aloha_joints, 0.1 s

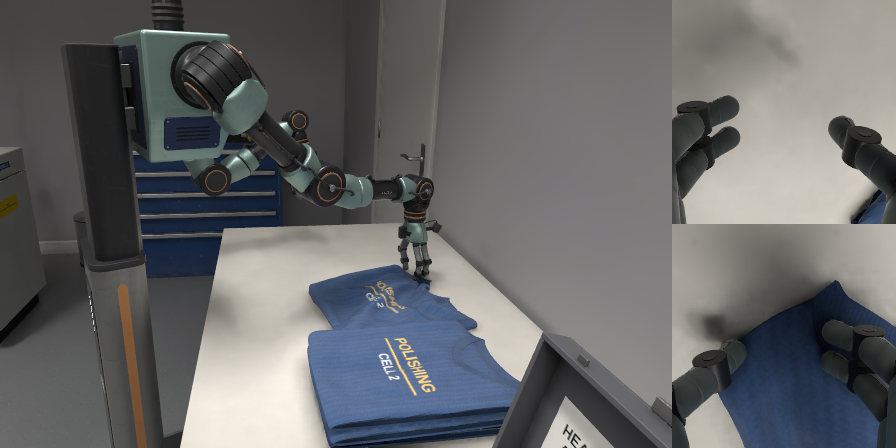R joints 41 -5 44 -4 -84 102, 620 -185 26, 2 0 -100, -14 -99 0, 50, tips 0 -35 145, 12 33 146, -12 33 147. L joints 19 3 105 13 -115 124, 518 216 168, 15 -15 -98, 46 -86 21, 60, tips 0 39 146, 12 -38 147, -12 -38 146. Torso joints 792. Base. Camera -227 -1126 559, 51 81 -31, 85 -53 2
[0.326, 0.052, 1.837, 0.225, -1.999, 2.163, 0.47, 0.000, 0.039, 0.146, 0.012, -0.038, 0.147, -0.012, -0.038, 0.146, 0.709, -0.094, 0.776, -0.074, -1.460, 1.780, 0.40, 0.000, -0.035, 0.145, 0.012, 0.033, 0.146, -0.012, 0.033, 0.147, 0.792, 0.000, 0.000, 0.000]

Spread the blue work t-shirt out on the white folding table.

[0.325, 0.052, 1.838, 0.224, -1.998, 2.163, 0.47, 0.000, 0.039, 0.146, 0.012, -0.038, 0.147, -0.012, -0.038, 0.147, 0.702, -0.093, 0.779, -0.074, -1.455, 1.779, 0.40, 0.000, -0.035, 0.145, 0.012, 0.033, 0.147, -0.012, 0.033, 0.147, 0.791, 0.000, 0.000, 0.000]
